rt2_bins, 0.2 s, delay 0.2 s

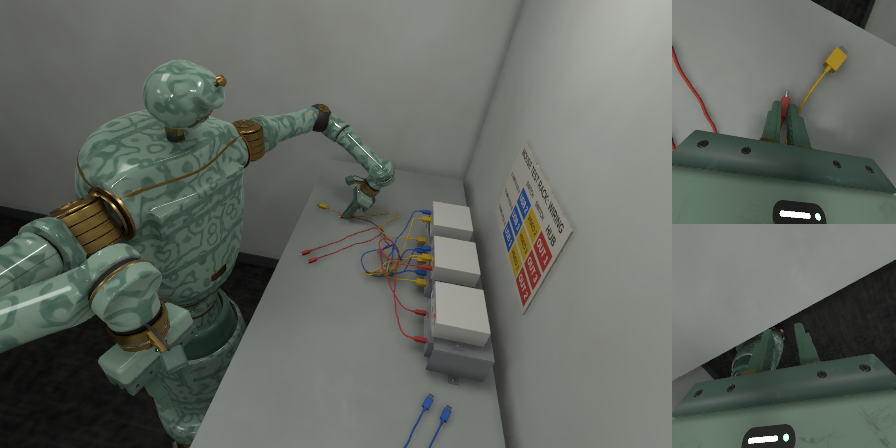R 423 -363 252, 17 0 -98, 0 -100 0, 30. L 322 483 17, -45 -22 -87, -45 89 1, 10. Base. Camera 736 -525 793, -33 73 -60, 89 46 7

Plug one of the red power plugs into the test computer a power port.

0 128 128 128 128 128 128 186 138 122 156 128 129 179 255 128 128 128
